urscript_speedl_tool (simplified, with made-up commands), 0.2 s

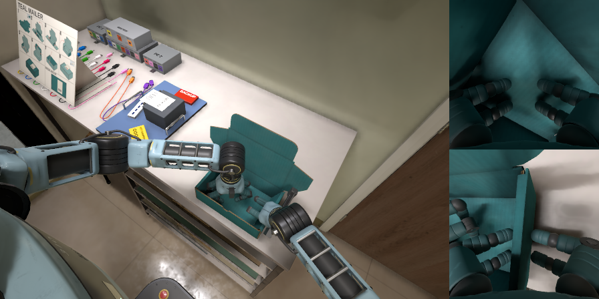R 155 702 287, -3 90 44, 85 26 -47, 20, tips 19 -20 108, 19 16 105, -19 17 105, -19 -23 108. L 37 725 355, 0 100 0, 100 0 9, 32, tips 19 24 109, 19 -24 109, -19 -24 109, -19 24 109. Base. Camera 1591, 3 80 61, 100 -3 0

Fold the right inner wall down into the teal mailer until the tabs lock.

right: speedl(in_tool([-0.006, 0.012, 0.008, -0.91, -0.08, 0.01]), a=5)
right: rq_move(206)
right: set_thumb([0.000, 0.000, 0.000])
right: set_index([0.000, 0.000, 0.000])
right: set_middle([0.000, 0.000, 0.000])
right: set_ring([0.000, 0.000, 0.000])
left: speedl(in_tool([0.000, 0.000, 0.000, 0.00, 0.00, 0.00]), a=5)
left: rq_move(173)
left: set_thumb([0.000, 0.000, 0.000])
left: set_index([0.000, 0.000, 0.000])
left: set_middle([0.000, 0.000, 0.000])
left: set_ring([0.000, 0.000, 0.000])
set_base([0.000, 0.000, 0.00])
